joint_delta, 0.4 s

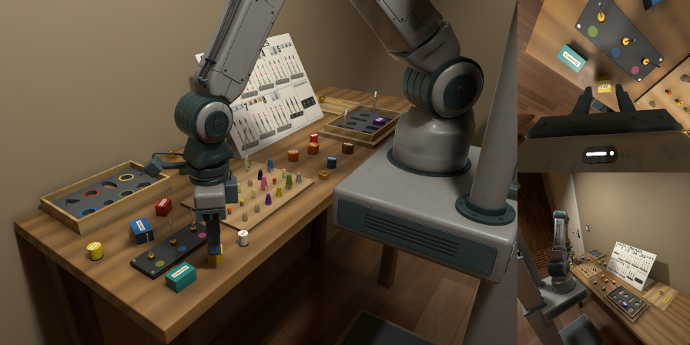R joints -49 37 15 111 -16 33 32, 294 414 49, 0 0 -100, 68 -74 0, 43. Torso joints 561. Base. Camera -131 835 480, 54 -71 -46, -80 -60 -3

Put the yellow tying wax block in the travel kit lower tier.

R498514495500494486499500 B500500500
